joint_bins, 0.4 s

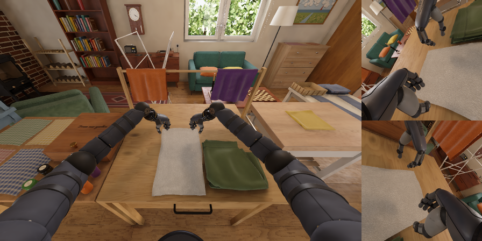R joints 57 23 -53 71 59 -66 -11, 657 -97 902, -2 -5 -100, 71 71 -5, 36, tips 15 21 124, 21 72 126, 4 73 125, -12 73 121, -27 75 109. L joints 57 23 -51 70 60 -66 -14, 659 107 896, -2 5 -100, -69 72 5, 36, tips 15 -21 124, 21 -72 125, 4 -72 125, -13 -73 122, -28 -75 110. Torso joints 719. Base. Head 0 41. Camera 134 0 1438, 75 0 -66, 0 -100 0

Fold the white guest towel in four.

124 118 129 115 87 144 187 97 128 128 128 128 128 128 128 128 128 128 128 128 128 128 128 123 119 130 117 88 146 188 96 128 128 128 128 128 128 128 128 128 128 128 128 128 128 128 128 128 128 128 128 128
